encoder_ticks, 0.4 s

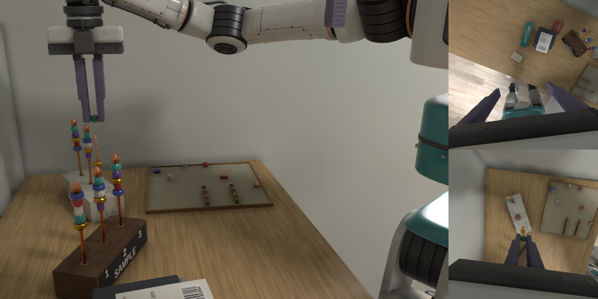R joints 57 72 -29 66 -112 112 -73, 415 -625 209, 0 0 -100, -85 53 0, 15. L joints 130 2 -92 77 -50 98 -103, 369 -51 403, 0 0 -100, 0 -100 0, 128. Torso joints 382. Base. Camera 770 158 416, -63 -71 -32, -75 66 0
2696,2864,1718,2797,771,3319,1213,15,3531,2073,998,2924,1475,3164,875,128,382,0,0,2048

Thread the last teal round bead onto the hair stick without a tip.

2684,2864,1717,2800,776,3308,1218,10,3531,2073,998,2924,1475,3163,875,128,382,0,0,2048
